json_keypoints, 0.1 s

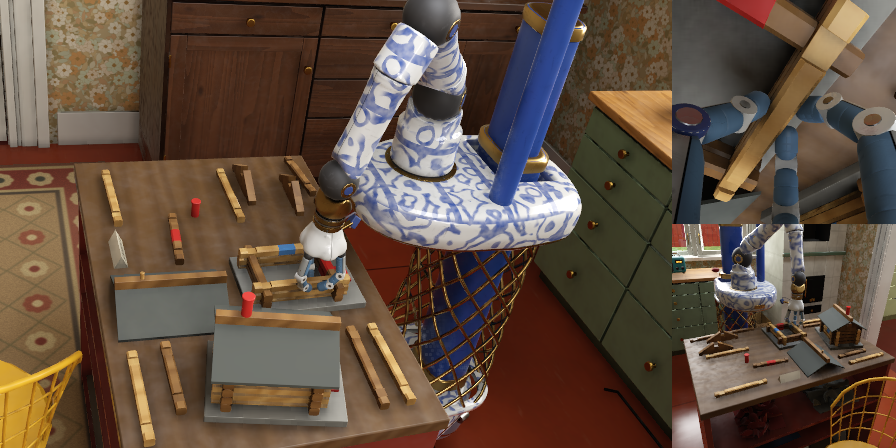R 347 193 58, 2 -5 -100, -1 100 -5, 20, tips 0 -20 147, 13 10 145, -14 10 145. Base. Camera 876 1330 1077, -36 -74 -57, -93 32 17
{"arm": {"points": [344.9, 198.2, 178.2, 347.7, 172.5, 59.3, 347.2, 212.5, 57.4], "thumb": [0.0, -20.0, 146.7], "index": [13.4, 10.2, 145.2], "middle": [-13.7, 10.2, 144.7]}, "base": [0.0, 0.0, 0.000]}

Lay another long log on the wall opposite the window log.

{"arm": {"points": [344.8, 198.2, 178.0, 347.7, 169.5, 59.3, 347.1, 215.6, 57.1], "thumb": [0.0, -22.5, 146.2], "index": [19.5, 11.2, 146.2], "middle": [-19.8, 11.3, 146.2]}, "base": [0.1, -0.1, 0.000]}
